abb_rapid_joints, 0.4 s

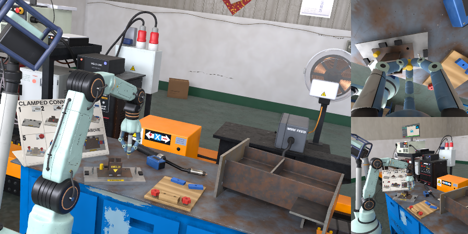R joints 3 3 95 0 70 90, 430 -25 1021, 0 -1 -100, -5 -100 1, 11, tips 0 -12 146, 10 6 146, -13 8 146. Torso joints 155. Base. Camera -982 -718 1624, 91 32 -26, 36 -92 13
MoveAbsJ [3.3,3.2,95.4,0.2,70.2,89.5], vmax, fine, tool0;
g_MoveTo 10.6;
Set_thumb [0.0,-12.5,146.2];
Set_index [10.4,6.0,146.1];
Set_middle [-13.4,7.5,145.9];
Set_torso [155.0];
Set_base [0.0,0.0,0.0];

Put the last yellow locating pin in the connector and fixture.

MoveAbsJ [2.3,5.3,99.3,0.5,63.9,89.0], vmax, fine, tool0;
g_MoveTo 0.0;
Set_thumb [0.0,-4.3,142.1];
Set_index [0.3,0.5,140.9];
Set_middle [-3.4,1.1,140.1];
Set_base [-0.1,0.1,0.0];
